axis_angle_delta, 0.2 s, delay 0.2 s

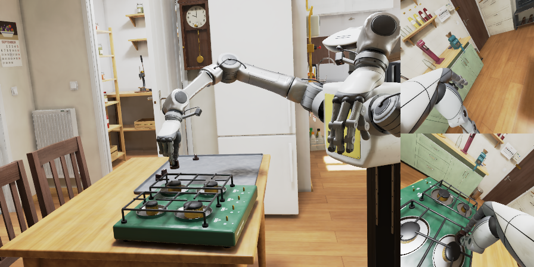R 724 -130 183, -1 1 -100, 61 79 0, 0, tips 17 39 134, 18 60 135, 7 48 68, -11 47 60. L 472 569 352, 0 0 -100, -85 -53 0, 104, tips 9 10 133, 25 -112 135, 6 -113 135, -11 -113 131. Base. Camera 959 1299 539, -23 -96 -18, -97 25 -8

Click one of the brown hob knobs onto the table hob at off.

right position: -2.9 10.2 0.1; rotation: 0.34 0.00 0.94 1.3; thumb: 0.3 2.7 -1.2; index: 0.5 -2.6 -1.3; middle: 0.0 0.0 0.0; ring: 0.0 0.0 0.0
left position: 0.0 0.0 0.0
base: 0.0 0.0 0.0
